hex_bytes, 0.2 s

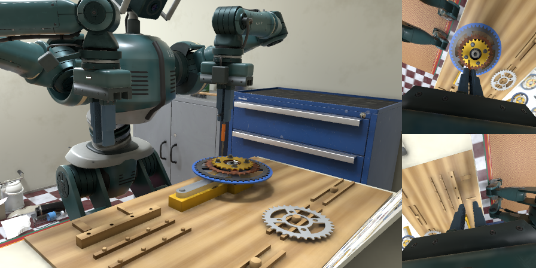R -169 153 592, 0 100 0, -74 0 67, 19. L 59 140 775, 0 100 0, 88 0 -47, 4. Base. Camera 321, 1 23 97, 100 -4 0

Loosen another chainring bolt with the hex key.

800800800800800800D4A80A7BF7FF7EA80FD6FFF4800800800
